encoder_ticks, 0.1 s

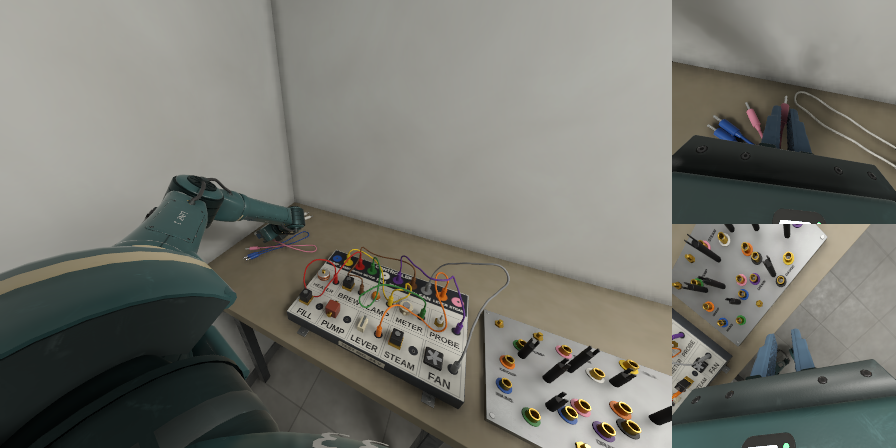R joints 115 61 -112 139 -97 83 -79, 350 -228 187, 24 -10 -97, -40 -92 -1, 22. L joints 82 63 -121 65 -131 76 123, 424 688 46, -14 80 -59, 99 17 0, 10. Torso joints 444. Base. Head 40 34. Camera 97 57 540, 63 53 -56, 64 -76 0
3352,2738,774,3629,941,2997,1150,22,2985,2759,673,2782,557,2909,3451,10,444,0,0,2048,2505,2439

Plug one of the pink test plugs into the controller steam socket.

3352,2739,774,3630,940,2996,1150,22,2994,2767,673,2796,551,2914,3447,0,444,0,0,2048,2504,2439
